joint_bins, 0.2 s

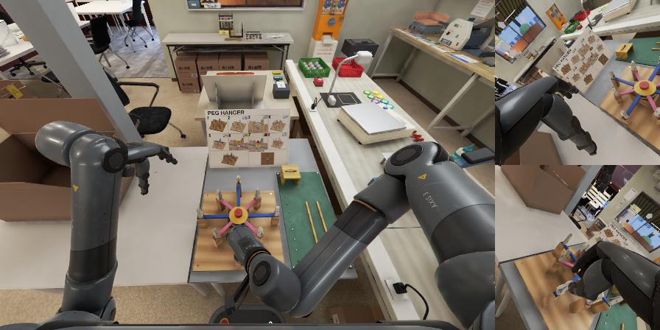R joints 72 38 -125 137 -11 -80 117, 306 32 178, 15 8 -98, 86 47 18, 20, tips 16 28 124, 25 65 125, 6 65 124, -13 40 66. L joints 6 20 4 140 31 -107 2, 460 254 342, -1 1 -100, -94 34 1, 96, tips 17 13 122, 29 -106 123, 6 -107 125, -18 -107 121. Torso joints 747. Base. Head 0 49. Camera 129 0 756, 66 0 -75, 0 -100 0

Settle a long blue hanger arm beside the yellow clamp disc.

136 137 132 140 135 129 124 53 128 128 128 128 128 128 128 128 128 128 128 128 129 128 128 128 128 127 128 255 128 128 128 128 128 128 128 128 128 128 128 128 127 128 128 128 128 128
